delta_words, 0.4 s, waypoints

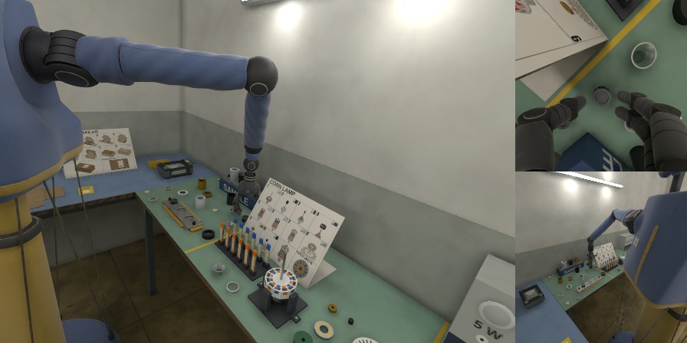R 10 672 1170, 0 100 0, -99 0 12, 50, tips 0 -37 176, 15 36 178, -15 36 178. Base. Camera 730, 4 36 93, 100 -10 0

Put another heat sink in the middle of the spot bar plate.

R down 29 away 1t500500500i500500500m500500500
